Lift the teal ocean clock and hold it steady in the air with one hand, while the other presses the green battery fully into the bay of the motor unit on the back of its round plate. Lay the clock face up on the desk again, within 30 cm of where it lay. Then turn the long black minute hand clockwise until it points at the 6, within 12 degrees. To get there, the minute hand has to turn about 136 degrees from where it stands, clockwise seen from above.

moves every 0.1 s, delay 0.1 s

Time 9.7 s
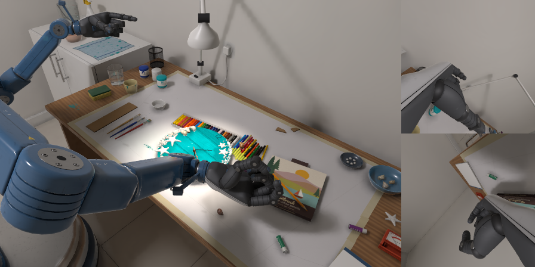C540 R552641373571439465559579484014t525542654i525591657m509562605r486557593l470555584e437597328 L413618577588500453453498412099t521516675i522352676m509438605r486443594l470445584e261685548

R523517467544517502500e496530502
R517519471542516502500e495528501
R512522473542517501500
R508523478542517500500
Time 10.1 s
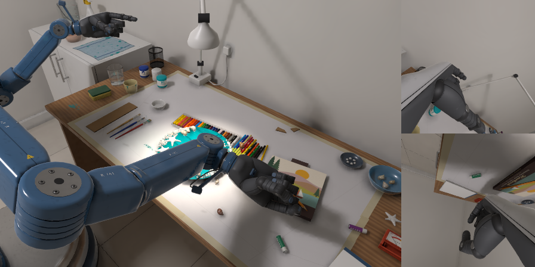C540 R560652357557477421559578520014t525542654i525591657m509562605r486557593l470555584e435609328 L413618577588500453453498412099t521516675i522352676m509438605r486443594l470445584e261686548

R506525483542517499500
R504526486541518499500e494526504
R502525490540518499500e493525504
R500523494539517498500e494523504
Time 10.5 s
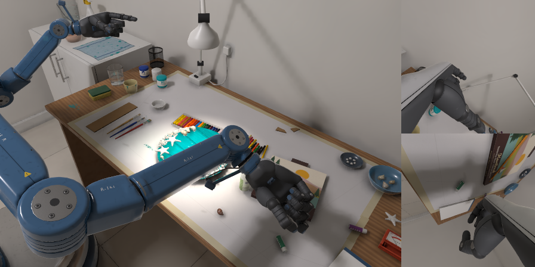C540 R562666350533530410569557545014t525542654i525591657m509562605r486557593l470555584e433619330 L413618577588500453453498412099t521516675i522352676m509438605r486443594l470445584e261686548

R499521497537517498500e493522504
R499519499535517498500e494522505
R499515501533517498500e495519505
R499513502531517499500e495517505 L499499500
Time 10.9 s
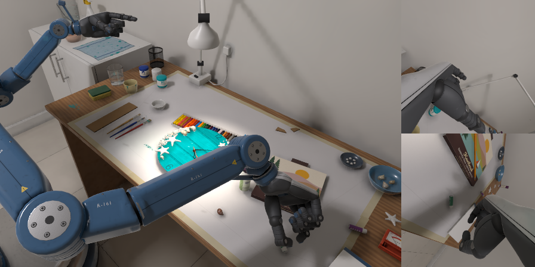C540 R561678351513572432583530548014t525542654i525591657m509562605r486557593l470555584e430628331 L413618577588500453453498412099t521516675i522352676m509438605r486443594l470445584e261685548

R500510503529516499500e496516506
R500508503527514499500e495516505
R500505502525513499500e495514504
R500503502522512499500e496512504
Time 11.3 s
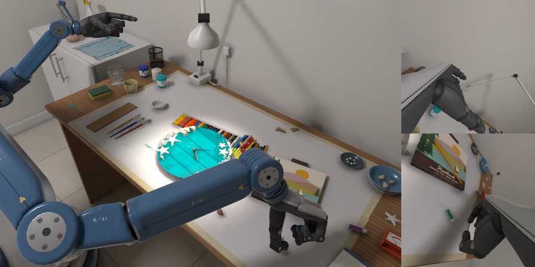C540 R561683353504592462591513539014t525542654i525591657m509562605r486557593l470555584e427634332 L413618577588500453453498412099t521516675i522352676m509438605r486443594l470445584e261685548

R500502502519511499500
R500500501516510499500e497509504
R500499501514508500500
R499499500511507500500e499504502
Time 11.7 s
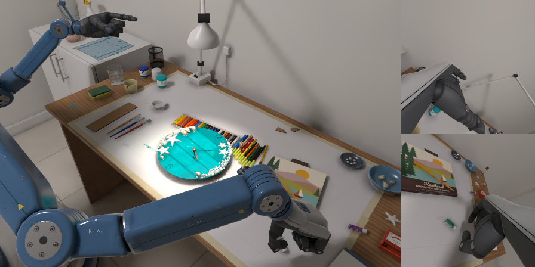C540 R561685355500599488596503526014t525542654i525591657m509562605r486557593l470555584e425638333 L413618577588500453453498412099t521516675i522352676m509438605r486443594l470445584e261685548

R499499500509505500500
R499499500505503500500
R499498500503502499500
hold
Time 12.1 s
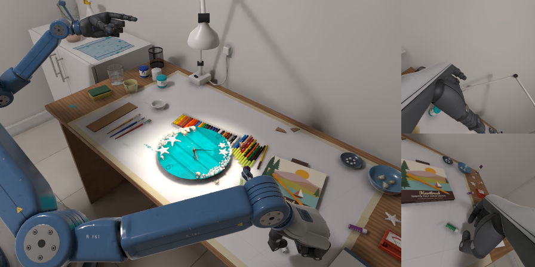C540 R562685356500600500598500520014t525542654i525591657m509562605r486557593l470555584e424640333 L413618577588500453453498412099t521516675i522352676m509438605r486443594l470445584e261685548

R498498500500500500500
hold
hold
hold
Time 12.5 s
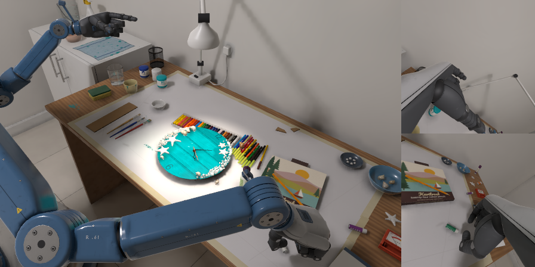C540 R562685356500600500598500520014t525542654i525591657m509562605r486557593l470555584e424640333 L413618577588500453453498412099t521516675i522352676m509438605r486443594l470445584e261686548

hold
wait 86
R497508505
R496518511
R495523514500499500500
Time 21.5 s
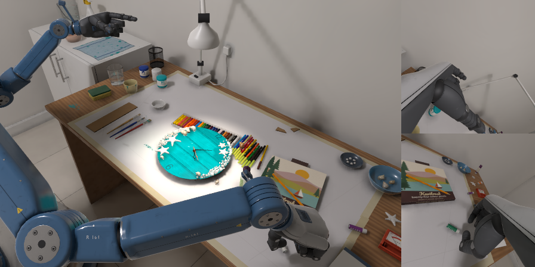C540 R561690359500600500598500520014t525542654i525591657m509562605r486557593l470555584e424642334 L413618577588500453453498412099t521516675i522352676m509438605r486443594l470445584e261686548

R496519512
R495516509
R496512506
R498509504
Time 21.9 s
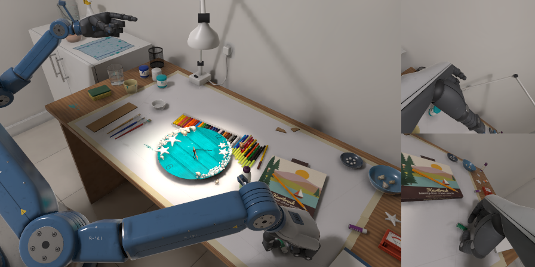C540 R560697362500600500598500521014t525542654i525591657m509562605r486557593l470555584e423646336 L413618577588500453453498412099t521516675i522352676m509438605r486443594l470445584e262686548

R498507502
R498506501
R499505500
hold
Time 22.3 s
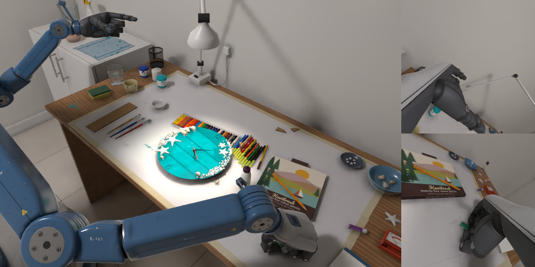C540 R560700363500600500598500521013t525542654i525590656m509562605r486557593l470555584e422647337 L413618577588500453453498412099t521516675i522352676m509438605r486443594l470445584e261686548

hold
Ri499501501
hold
Ri499502501
hold
Ri499502502
hold
Ri499503502
hold
Ri499503502
hold
hold
Ri499504502
hold
hold
hold
Ri499504503
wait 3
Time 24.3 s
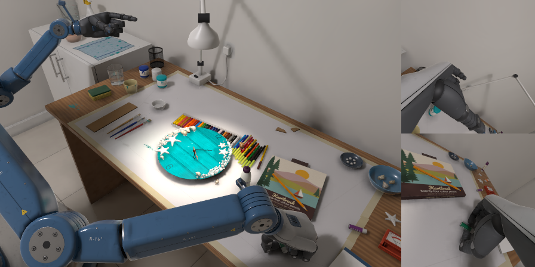C540 R560700363500600501598500521014t525542654i524591657m509562605r486557593l470555584e422647337 L413618577588500453453498412099t521516675i522352676m509438605r486443594l470445584e262686548

hold
hold
Ri499505502
hold
hold
hold
hold
hold
Ri498504503
hold
hold
R498502499
hold
hold
hold
hold
hold
hold
Ri499504502
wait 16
Ri499503501
hold
hold
Ri499503502
hold
hold
hold
hold
hold
hold
Ri499503503
hold
hold
hold
hold
hold
hold
hold
hold
hold
Ri499503502
hold
Ri499501501 Lt500499500i499505502
Rt499504500i500496500 L498503497504504499500t500496501i499511502
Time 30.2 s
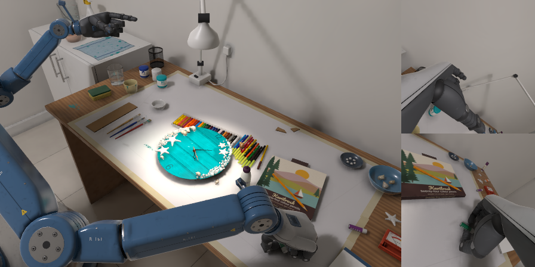C540 R560700363500600501598499521014t525542654i524592657m509562605r486557593l470555584e422647337 L413618577588500453453498412099t521515675i522352676m509438605r486443594l470445584e262686548

Rt500505500i501495500 L498508492509509498500t500493502i500514502
L497511491512511497500t500491501i500513500
Rt500503500i500496500 L496512491512512497500t500489501i500510500
Ri500496501 L495513491512513497500t500489500i500510500
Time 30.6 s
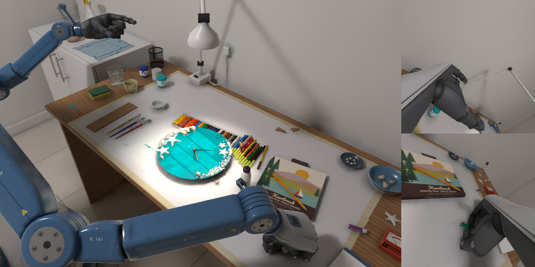C540 R560700363500600501598500521007t525546654i525587656m509562605r486557593l470555584e422647337 L413622573582504442442510419082t522507677i521369678m509438605r486443594l470445584e251677560

Ri500496501 L496512491512512497500t500490500i500510500
Rt500503500i500496501 L496513492513512497500t500490500i500511500
Rt500503500i500496500 L497513490513512497500t500491499i500511499
Rt500504500i500496500 L497512490512512497500t500491499i500511493
